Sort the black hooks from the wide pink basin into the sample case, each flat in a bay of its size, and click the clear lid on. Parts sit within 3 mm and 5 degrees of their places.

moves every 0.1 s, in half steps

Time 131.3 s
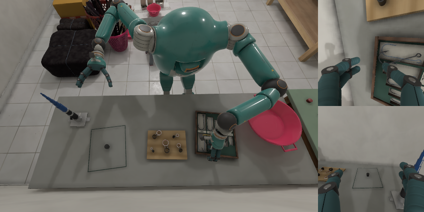C565 R416645349504514401401489495126t500425646i512574647m488574647e435630478 L562689273496593462510538592050t500534646i512467646m488467647e626638336

L516508465
L510512481
L502518493
L502518500
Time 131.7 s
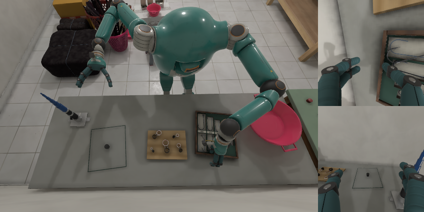C565 R416645349504514401401489495126t500425646i512574647m488574647e435630478 L564692268496593462510538592050t500534646i512467646m488467647e625640336

L500514500
L496508501
L493504504500500502500
L491502504t500500499
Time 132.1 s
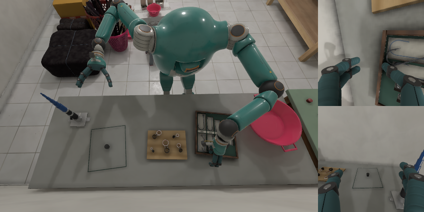C565 R416645349504514401401489495126t500425646i512574647m488574647e435630478 L564694268496592462510538592050t500534646i512467646m488467647e625641336

L490502502
L490500502
L492500502t500501500
L492500502
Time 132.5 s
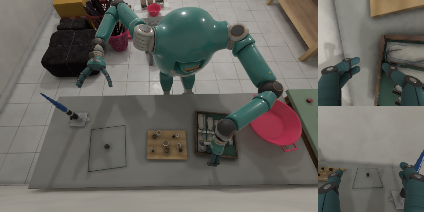C565 R416646349504514401401489495126t500425646i512574647m488574647e435630478 L561694269495593462510538592049t500534645i512467646m488467647e624641336

L492500502
L491500504
L491500504t500501501
L490500502
